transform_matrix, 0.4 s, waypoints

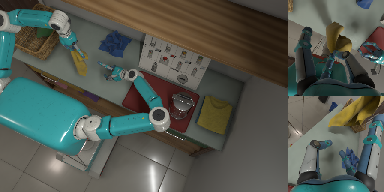R 388 -149 183, 0 88 -47, 100 0 0, 30, tips 0 -22 123, 95 0 110, 0 21 123, -90 0 114. L 387 25 338, 0 1 -100, 94 -34 0, 0, tips 0 -1 122, 75 0 122, 0 -9 128, -83 0 119. Base. Camera -44 -583 1330, 31 14 -94, 40 -92 0
right matrix: 0.004 1.000 0.003 0.388 0.472 -0.004 0.881 -0.149 0.881 -0.002 -0.472 0.183; gripper: 0.030; thumb: 0.000 -0.022 0.123; index: 0.095 0.000 0.110; middle: 0.000 0.021 0.123; ring: -0.090 0.000 0.114
left matrix: 0.341 0.940 0.001 0.387 0.940 -0.341 0.006 0.025 0.006 -0.001 -1.000 0.338; gripper: 0.000; thumb: 0.000 -0.001 0.122; index: 0.075 0.000 0.122; middle: 0.000 -0.009 0.128; ring: -0.083 0.000 0.119
base: 0.000 0.000 0.000

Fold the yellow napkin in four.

right matrix: -0.010 1.000 0.000 0.385 0.468 0.005 0.884 -0.142 0.884 0.009 -0.468 0.178; index: 0.097 0.000 0.108; ring: -0.094 0.000 0.110
left matrix: 0.342 0.940 0.000 0.387 0.940 -0.342 0.006 0.026 0.005 -0.002 -1.000 0.337; thumb: 0.000 -0.025 0.100; middle: 0.000 0.038 0.086; ring: -0.085 0.000 0.117
